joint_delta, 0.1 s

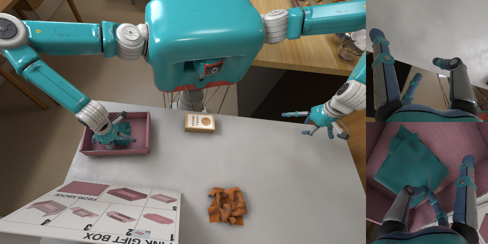R joints 79 106 -96 136 86 -63 55, 297 -410 800, 1 0 -100, 99 -14 1, 0, tips 0 -7 122, 84 0 118, 0 7 121, -77 0 121. L joints 117 85 -117 118 -73 68 5, 406 353 885, -1 0 -100, 76 -64 -1, 36, tips 0 25 123, 92 0 112, 0 -25 123, -96 0 109. Torso joints 335. Base. Camera 606 -216 1488, -45 13 -88, 19 98 5

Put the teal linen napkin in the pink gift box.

R496499498502494504504514t500492501i510500492m500509502r487500492 Lt500500500i504500496m500500500r500500500 B500500500
